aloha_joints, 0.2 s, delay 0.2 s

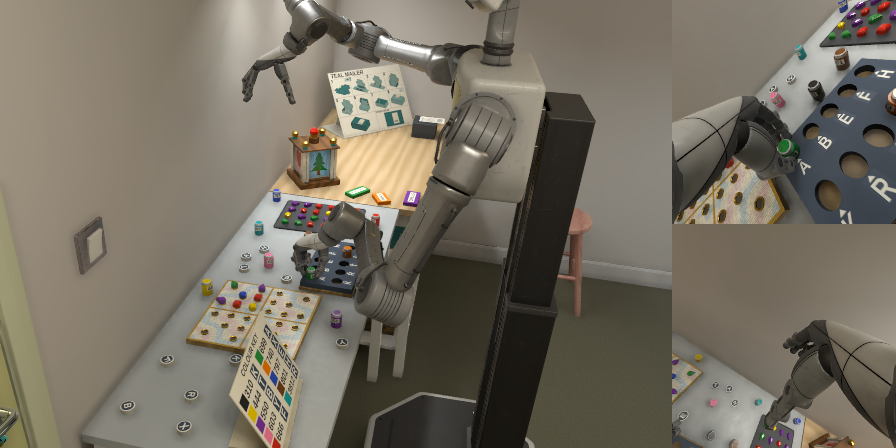R joints 72 56 -41 107 -118 96 -123, 615 -160 496, 0 0 -100, 100 0 0, 104, tips 9 -10 133, 25 112 135, 7 113 135, -11 113 131. L joints 21 18 -72 103 -8 -72 63, 463 -40 47, 0 0 -100, -94 34 0, 25, tips 15 -30 134, 26 -72 135, 7 -70 135, -11 -46 60. Torso joints 877. Base. Camera 159 1407 990, 14 -87 -47, -98 -19 4
[0.370, 0.318, -1.251, 1.790, -0.131, -1.249, 1.106, 0.24, 0.015, -0.030, 0.134, 0.026, -0.072, 0.135, 0.007, -0.070, 0.135, -0.011, -0.046, 0.060, 1.257, 0.980, -0.710, 1.873, -2.065, 1.674, -2.155, 1.00, 0.009, -0.010, 0.133, 0.025, 0.112, 0.135, 0.007, 0.113, 0.135, -0.011, 0.113, 0.131, 0.877, 0.000, 0.000, 0.000]

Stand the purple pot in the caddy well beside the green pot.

[0.370, 0.318, -1.251, 1.789, -0.132, -1.249, 1.106, 0.37, 0.014, -0.024, 0.134, 0.026, -0.077, 0.135, 0.007, -0.078, 0.135, -0.011, -0.045, 0.066, 1.257, 0.980, -0.710, 1.873, -2.065, 1.674, -2.155, 1.00, 0.009, -0.010, 0.133, 0.025, 0.112, 0.135, 0.007, 0.113, 0.135, -0.011, 0.113, 0.131, 0.877, 0.000, 0.000, 0.000]
